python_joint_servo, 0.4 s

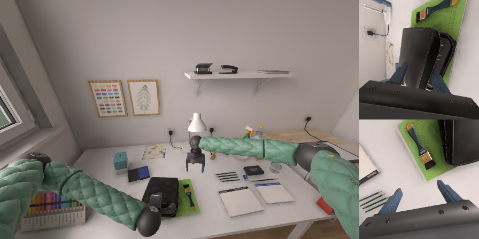R joints 81 25 -101 91 86 -78 -115, 775 0 124, -9 0 -100, -4 100 0, 90. L joints 71 50 -117 138 3 -89 21, 551 179 109, 74 8 -67, -67 -7 -74, 58. Torso joints 739. Base. Camera 156 15 790, 89 13 -43, 14 -99 0
right.servo_j([1.418, 0.432, -1.756, 1.590, 1.497, -1.358, -2.006])
right.gripper.move(0.090)
left.servo_j([1.248, 0.868, -2.041, 2.412, 0.057, -1.557, 0.367])
left.gripper.move(0.058)
torso.move(0.739)
base.move(0.000, 0.000, 0.000)

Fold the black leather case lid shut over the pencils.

left.servo_j([1.201, 0.848, -2.074, 2.379, -0.004, -1.555, 0.400])
